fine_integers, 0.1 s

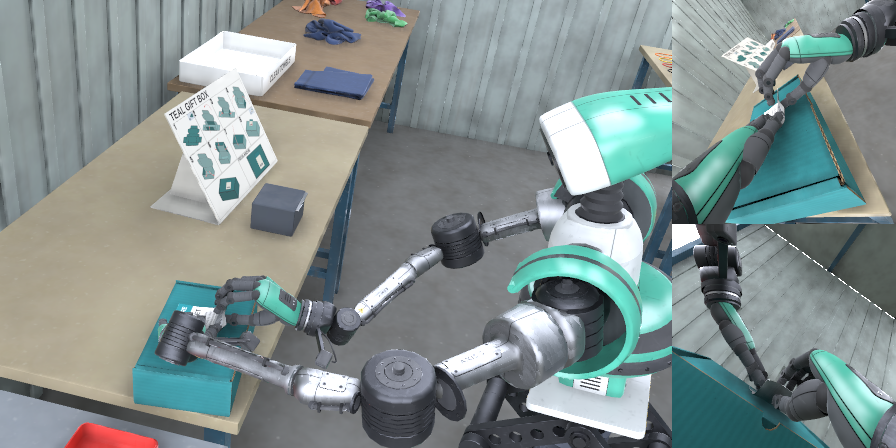R 613 259 905, 83 36 -43, 39 19 90, 11, tips 16 38 125, 22 61 123, 3 65 122, -12 61 122, -28 63 109. L 607 361 851, 8 -11 -99, -55 83 -14, 30, tips 55 -104 74, 26 -143 97, 4 -155 100, -18 -144 98, -40 -123 85. Base. Camera 84 1094 1683, 32 -80 -50, -89 -43 12
61282,25910,90522,12149,18938,11717,1055,1639,3770,12499,2150,6118,12283,296,6531,12243,-1227,6133,12180,-2799,6309,10947,60736,36072,85132,-8900,29550,-1957,2959,5475,-10432,7445,2644,-14308,9666,410,-15472,10015,-1810,-14441,9821,-4003,-12316,8473,0,0,0

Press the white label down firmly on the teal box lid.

60797,25787,90531,12157,18956,11695,1193,1635,4112,12405,2252,6815,12380,275,6706,12275,-1229,6128,12182,-2797,6305,10948,60403,36587,83701,-9062,29892,-1015,1482,5609,-10413,7428,2434,-13274,10673,310,-14180,11329,-1725,-14036,10226,-4011,-12317,8469,9,11,0
